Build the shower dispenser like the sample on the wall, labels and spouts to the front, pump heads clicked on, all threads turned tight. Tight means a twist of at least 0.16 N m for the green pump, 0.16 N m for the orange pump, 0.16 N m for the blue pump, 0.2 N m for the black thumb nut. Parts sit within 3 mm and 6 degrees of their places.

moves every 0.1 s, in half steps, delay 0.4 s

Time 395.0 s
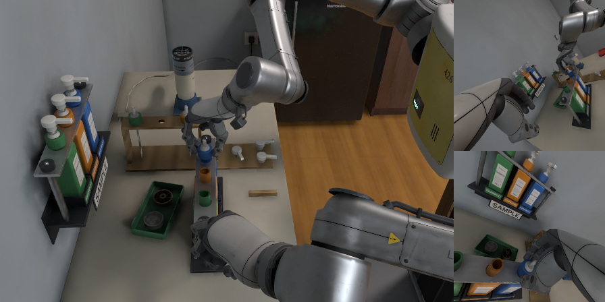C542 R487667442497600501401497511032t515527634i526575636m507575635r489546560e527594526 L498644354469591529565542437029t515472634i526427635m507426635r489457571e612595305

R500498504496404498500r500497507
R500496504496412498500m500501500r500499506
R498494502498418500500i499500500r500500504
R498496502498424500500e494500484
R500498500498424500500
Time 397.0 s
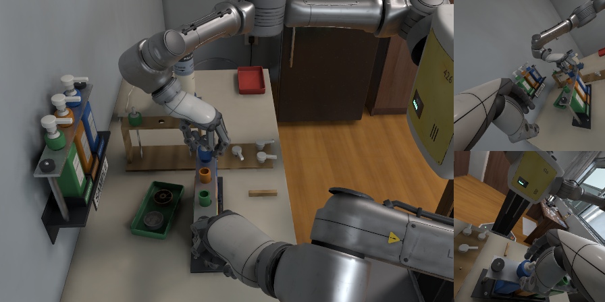C542 R487666443502600499595497470037t514524634i525577636m507577635r489543571e522616507 L498644354469591529565542437029t515472634i526427635m507426635r489457571e613596305

R504500502502506502500t501504500i500494500m500495500
R504500502502510502500t501504500m500495500
R504500502500516500500t501504500i500496500m500495500e500496510
R502498502498530500500t499500500i500499500m500499500
R502498504500550500500t501511497i499494498m500495498r500500498
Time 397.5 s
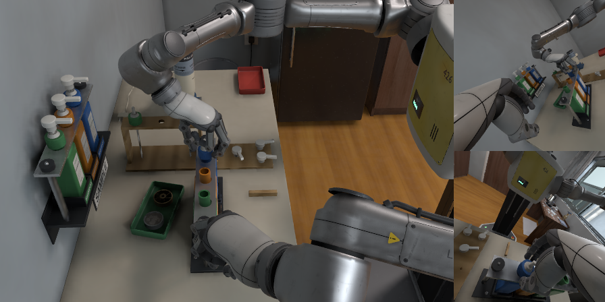C542 R487666442502600499595498469033t514526634i525575636m507576635r489543571e522616508 L498644354469591529565542437029t515472634i526427635m507426635r489457571e613596305

R502500504500578500500t502523493i499488496m500490495r500500497e505492586
R504500504498598500500t503530490i498485495m499486494r500500497
R504498506498608502500t503528490r500500497
R504498504498610502500t503529490i497485495m499486495r500500497e529452602
R504498502498606500500t503528490i498484495r500500497
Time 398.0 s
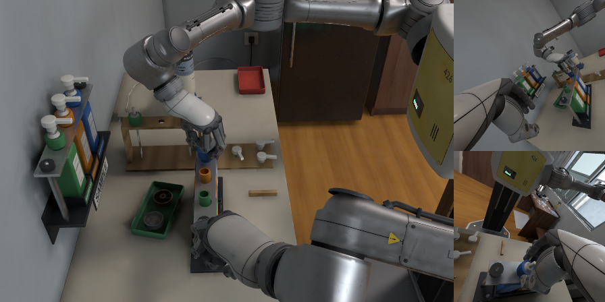C542 R487667442501600501582499443026t515529634i525570635m507572635r489543570e522614520 L498644354469591529565542437029t515472634i526427635m507426635r489457571e612595305

R504498502496600502500t502528490r500500497e533412546
R504498500496588502500t502528490r500501497e534396512
R504498502498576502500t502528490i497485495m500487495r500501497
R504498504498568500500t502527491i497486496m500488495e520436486
R506500502500572500500t502525491i497487496r500501498e500502506
